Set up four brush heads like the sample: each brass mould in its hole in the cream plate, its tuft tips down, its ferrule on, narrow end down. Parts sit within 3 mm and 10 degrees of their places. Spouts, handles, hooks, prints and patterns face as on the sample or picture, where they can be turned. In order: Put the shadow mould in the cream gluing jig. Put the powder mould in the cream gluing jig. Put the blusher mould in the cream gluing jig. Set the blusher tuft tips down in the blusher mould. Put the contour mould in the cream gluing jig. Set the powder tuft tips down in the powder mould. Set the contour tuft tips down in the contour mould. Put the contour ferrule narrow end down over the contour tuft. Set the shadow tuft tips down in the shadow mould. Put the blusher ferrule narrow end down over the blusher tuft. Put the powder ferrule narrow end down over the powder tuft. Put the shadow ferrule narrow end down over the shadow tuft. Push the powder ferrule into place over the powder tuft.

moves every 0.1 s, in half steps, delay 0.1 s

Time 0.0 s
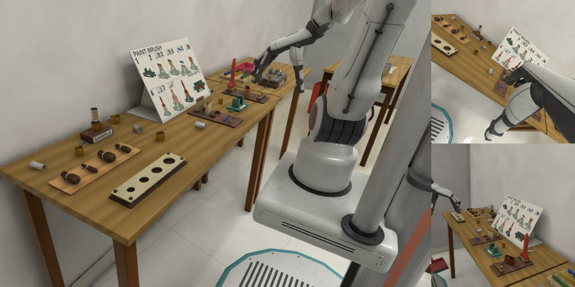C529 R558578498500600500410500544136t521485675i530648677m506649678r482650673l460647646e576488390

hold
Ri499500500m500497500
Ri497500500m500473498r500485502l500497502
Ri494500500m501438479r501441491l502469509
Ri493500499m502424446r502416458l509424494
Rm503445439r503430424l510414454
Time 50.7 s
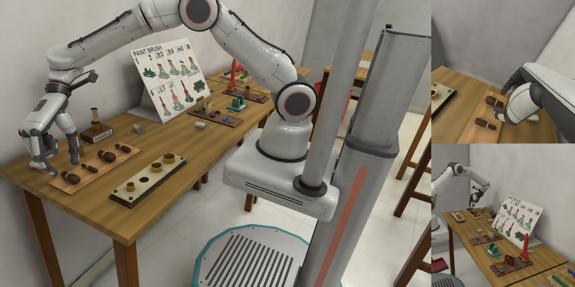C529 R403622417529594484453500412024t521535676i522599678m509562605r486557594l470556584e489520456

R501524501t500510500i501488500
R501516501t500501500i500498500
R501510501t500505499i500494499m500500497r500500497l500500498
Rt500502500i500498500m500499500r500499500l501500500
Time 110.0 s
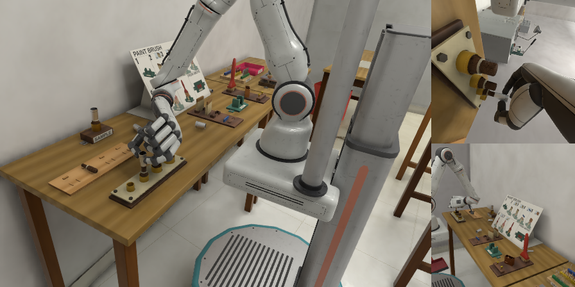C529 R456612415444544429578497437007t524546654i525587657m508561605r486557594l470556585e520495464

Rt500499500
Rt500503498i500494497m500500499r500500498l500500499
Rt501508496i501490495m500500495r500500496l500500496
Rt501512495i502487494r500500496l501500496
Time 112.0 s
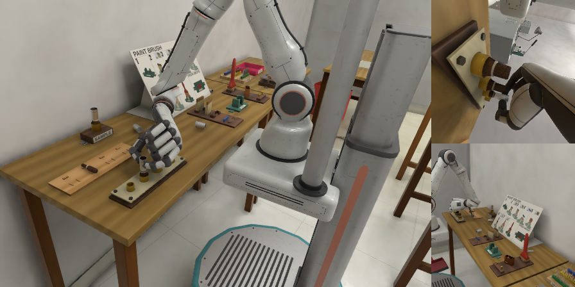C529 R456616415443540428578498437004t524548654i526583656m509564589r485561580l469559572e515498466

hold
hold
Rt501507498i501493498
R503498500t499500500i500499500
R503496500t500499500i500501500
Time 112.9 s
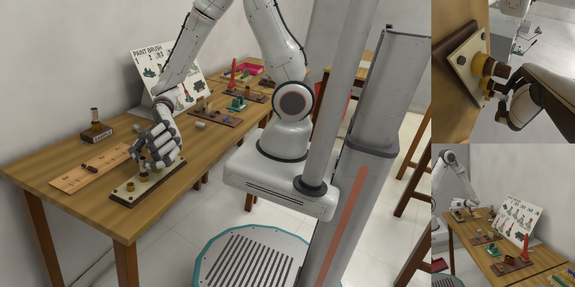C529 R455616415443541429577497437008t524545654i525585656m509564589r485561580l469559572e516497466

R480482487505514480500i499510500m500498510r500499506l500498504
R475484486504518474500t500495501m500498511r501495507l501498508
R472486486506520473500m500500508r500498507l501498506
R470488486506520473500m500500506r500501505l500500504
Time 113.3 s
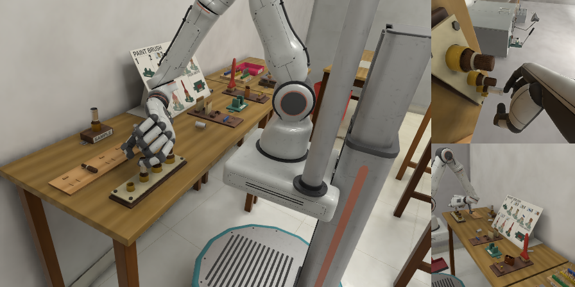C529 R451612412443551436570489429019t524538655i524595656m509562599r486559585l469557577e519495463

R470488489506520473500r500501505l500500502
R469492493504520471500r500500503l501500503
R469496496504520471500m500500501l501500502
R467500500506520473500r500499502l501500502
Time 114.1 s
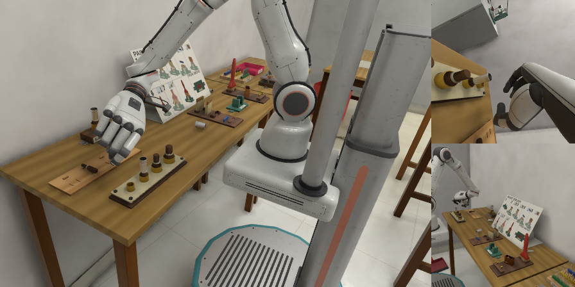C529 R437613411457580458536473411017t524540655i524595656m509561605r486557594l469555585e519494459

R480510519506522473500t500503499i500496499m500500499r500500499l501500499
R481512521506522473500t500499501i500500501m500500502r500500502l501500501
R480512522506520473500t500502500i500498500m500501500r500501500
R478512521507520471500t501507498i501493498m500501497r500501497l500501497
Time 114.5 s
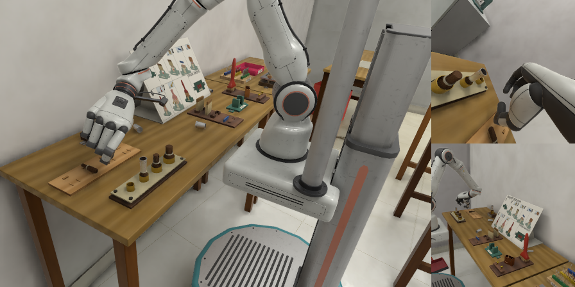C529 R432616416470590468515471405013t524542654i525592655m509561604r486557593l470555584e516496459

R480514519509520473500t500501500i500499500m500501500r499500500l500500501
R480514519509520473500t500498501i500501501m500500502r500499501
R480512519506520473500l500500502
R475512518506520473500
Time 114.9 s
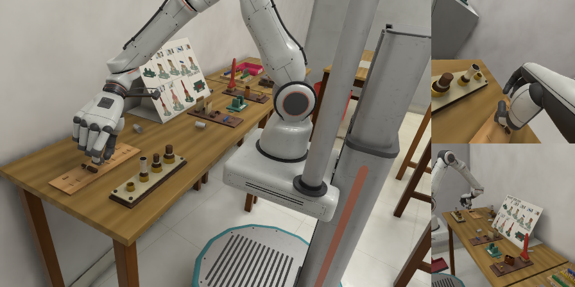C529 R428620420487596476494475403011t524544654i525590656m509562604r486557593l470556584e511499459

R474512520507522471500
R473512518507522471500l501500500
R472510516507520474500
R471510514507520474500
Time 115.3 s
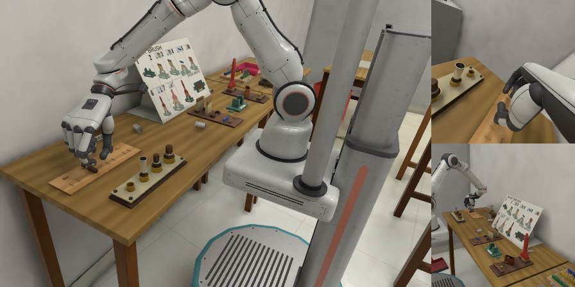C529 R423624425505598481474483405014t524542655i525592656m509562605r486557594l470556584e504505460

R469510513507520474500
R472514513506518476500
R476516511505516477500
R482516508505512486500
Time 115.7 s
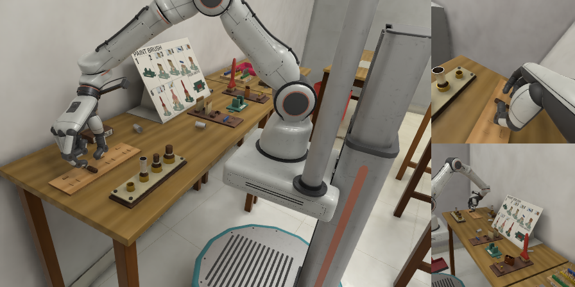C529 R417627427523596484458495409014t524541655i525592656m509562605r486557594l470556584e497512461

R489516506503506494500
R496510502
hold
hold
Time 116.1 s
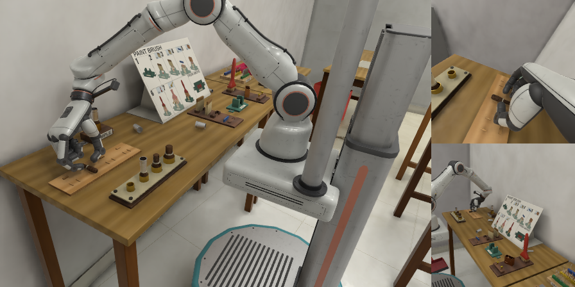C529 R414630429530594484453500412014t524541655i525592656m509562605r486557594l470556584e493517461

hold
hold
hold
R504496501
hold
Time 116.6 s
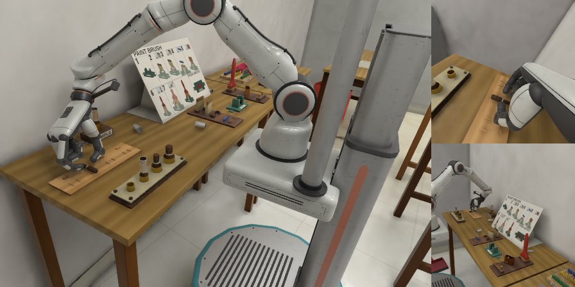C529 R414630429530594484453500412014t524541655i525592656m509562605r486557594l470556584e493516461

hold
hold
R501508501
R501516501t500503500i500498500
R501518501t500505500i500495500
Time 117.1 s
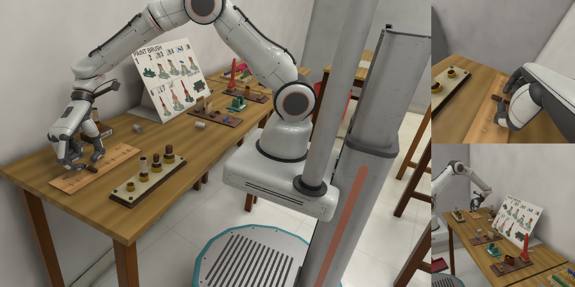C529 R414631429529594484453500412014t524541655i525592656m509562605r486557594l470556584e493516461

R500512500
Rt500503500i500495500
Rt500502500i500496500
hold
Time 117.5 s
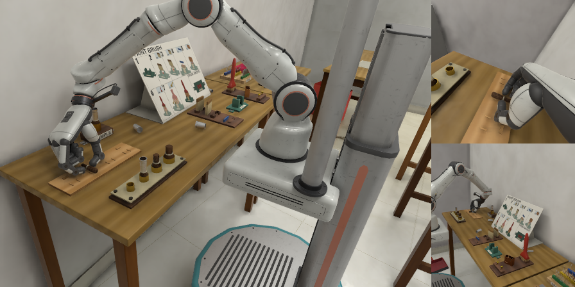C529 R414634429530594484453500412007t524546655i525587656m509562605r486557594l470556584e491518461

Rt500503500i501495500
Rt500503500i501495500
Rt500503500i501495500
Rt500503500i500498500
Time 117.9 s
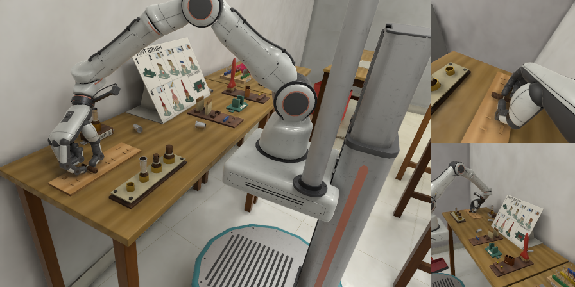C529 R414634429530594484453500412001t525549654i526582657m509562605r486557594l470556584e491518461

Rt500500499i500499499m500500499
Rt500502498i500497498m500500496r500501497l500500497
R503498500t501504498i501495497m500499495r500500496l501500496
R504488496499500501500t500504499i500496498m500500495r500500496
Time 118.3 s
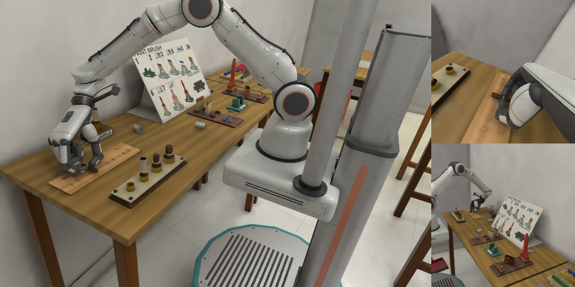C529 R414634429530594484453500412000t525550654i526580656m509562604r486557593l470556584e491518461

R506480487500502506500t500503500i500498500m500500495r500500496l501501496
R510476477506512511500t500502500m500500496r500500496
R514478467511520515500m500500496r500501496l500501497
R518480462514522521500m500501497l500501497
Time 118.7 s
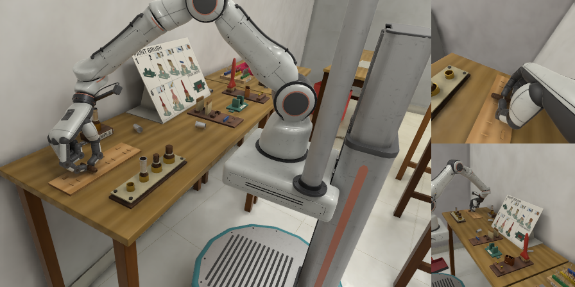C529 R414631426525596485449500414000t524550655i526579656m509562597r486557587l470557579e495513460

R521482459517522523500t501503498m500501497r500501498
R522480458520520526500i501497498m500501497r499501497l500501498
R521480459521518527500t501504498i501496498m500501497l500501497
R522480461524516527500t500504498m500501497r499501497
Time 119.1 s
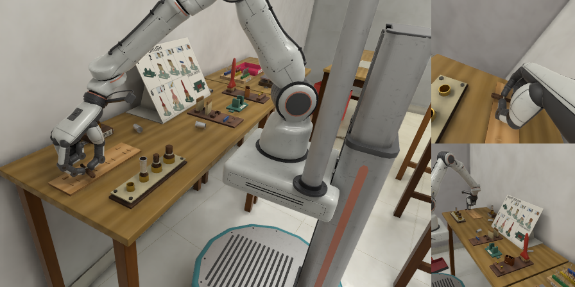C529 R417628417507600494436500423000t525551654i526579657m509563593r486558584l470558576e510500453

R524478462524514527500t500505498i500495498m500501497r500502498l500501498
R525474463525510528500r500502498
R527472468525510528500t501506498i501495498r500502498
R528472472525510528500
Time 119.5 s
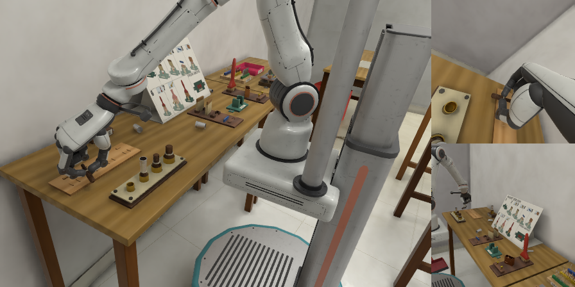C529 R421623410487598512428499431000t524551654i526578656m509564590r486560581l469559573e526492446

R530472476527510527500r500501499
R530474479528510526500
R533476481528510526500
R538480485528510523500
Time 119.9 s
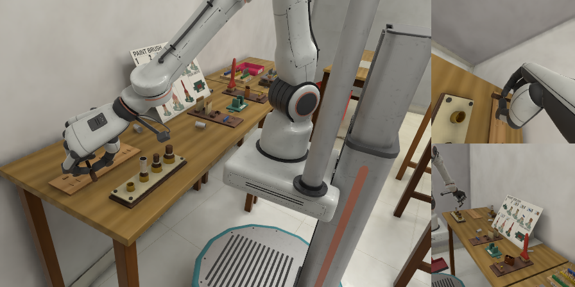C529 R426617406469589532423496436000t524551654i526578656m509564589r486561580l469559573e537488442

R539482490529510521500
R541490494531512520500
R542496498532514518500
R540502501532516515500
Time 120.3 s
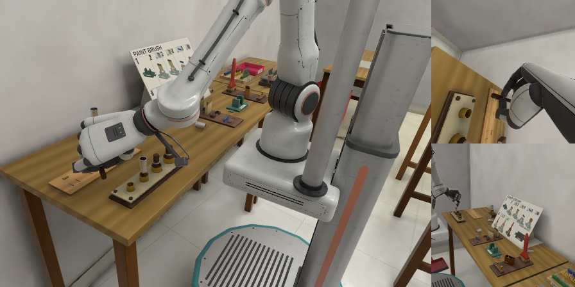C529 R434612405458574553419495442000t524551654i526578656m509564589r486561580l469559573e541488438

R538506502533518514500
R536510505532518513500
R534512507532520513500
R530516506530520511500
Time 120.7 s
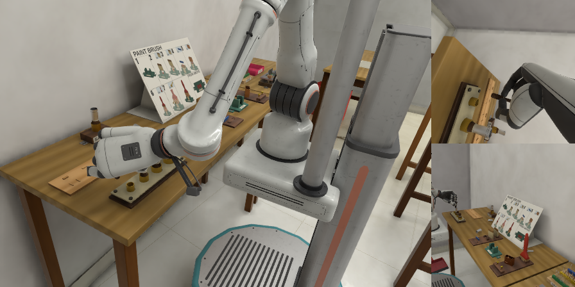C529 R443611406458554573413498451000t524551654i526578656m509564589r486561580l469559573e538491427

R527520506529520510500
R522522506522514506500
R517522505513506501500
R509514505507502498500
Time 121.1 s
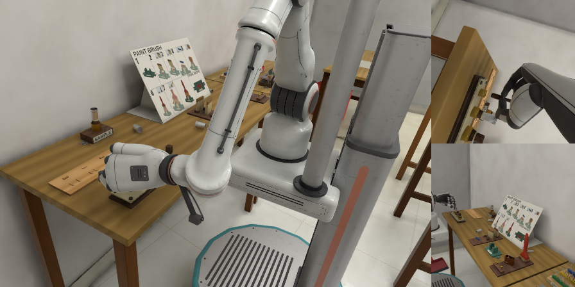C529 R449614408465535587407499463000t524551654i526578656m509564589r486561580l469559573e533499413

Rt501505498l500500499
Rt501504499i500496499m500500499
Rt501502499i500498499m500499501l501499501
Ri500498499m500499503r500499502l501499502
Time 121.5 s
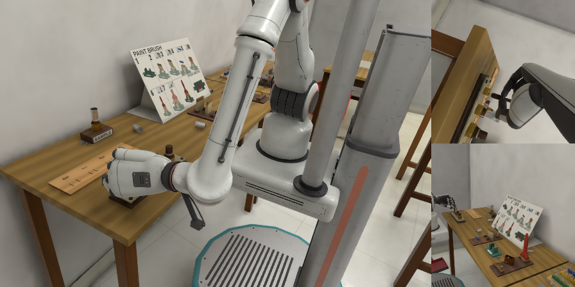C529 R450615409466533588407501463000t525551654i526578656m509564589r486561580l468560572e532501410

Rm500499504r500499503l501499503
R499500501m500499504r500499503l501499503
R499502501
hold
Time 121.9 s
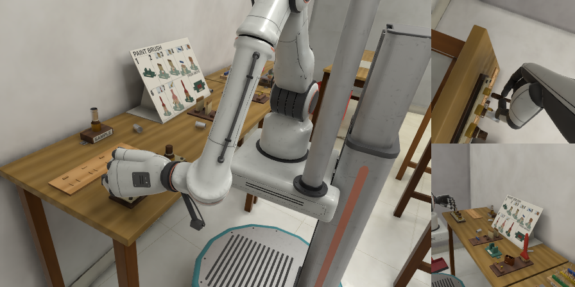C529 R450616409466533588407501464000t525551654i526579657m509563593r486560583l469558575e532501410

hold
hold
R501500501497500506500
R501502499495500509500
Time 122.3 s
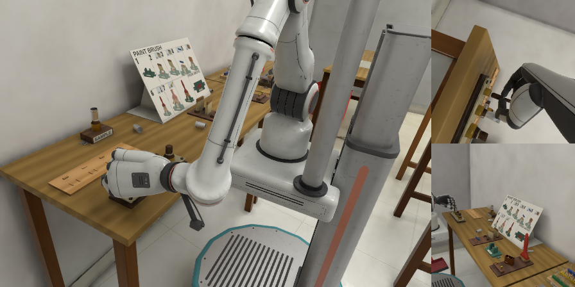C529 R450616409466533588407501464000t525551654i526579657m509562594r486560583l469558576e532501410

R501506499497500506500
R501510501r500500501
R500516503
R500518503
